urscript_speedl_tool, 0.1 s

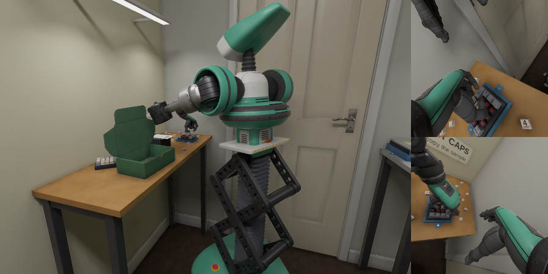R 34 209 1410, 0 100 0, -62 0 78, 96, tips 15 -12 123, 21 106 124, 4 106 125, -13 107 122, -28 104 102. L -96 337 1382, 0 100 1, -67 0 -74, 17, tips 17 -25 106, 17 -69 108, 6 -43 74, -10 -40 66, -22 -39 59. Base. Camera 392, 0 26 97, 100 0 0

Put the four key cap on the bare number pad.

speedl(in_tool([0.000, 0.000, 0.000, 0.00, 0.00, 0.00]), a=5) # right
rq_move(0) # right
set_thumb([0.000, 0.000, 0.000]) # right
set_index([0.000, 0.000, 0.000]) # right
set_middle([0.000, 0.000, 0.000]) # right
set_ring([0.000, 0.000, 0.000]) # right
set_little([0.000, 0.000, 0.000]) # right
speedl(in_tool([0.135, -0.019, -0.001, 0.00, -0.02, 1.41]), a=5) # left
rq_move(211) # left
set_thumb([0.000, 0.000, 0.000]) # left
set_index([0.000, 0.000, 0.000]) # left
set_middle([0.000, 0.000, 0.000]) # left
set_ring([0.000, 0.000, 0.000]) # left
set_little([0.000, 0.000, 0.000]) # left
set_base([0.000, 0.000, 0.00])
